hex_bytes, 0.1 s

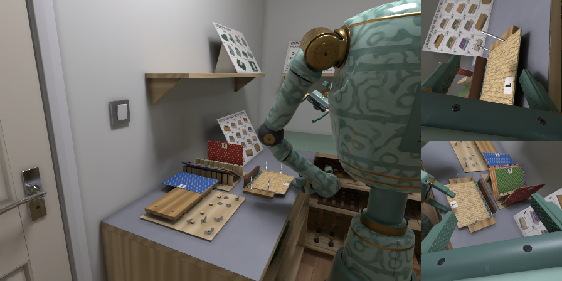R 452 177 1211, -81 50 -31, -57 -54 62, 110. L 371 436 1063, -29 19 94, 23 97 -13, 88. Base. Camera 507, 0 25 97, 100 0 0

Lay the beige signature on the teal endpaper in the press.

8008008008008008000007B97E084180080080032D800800800
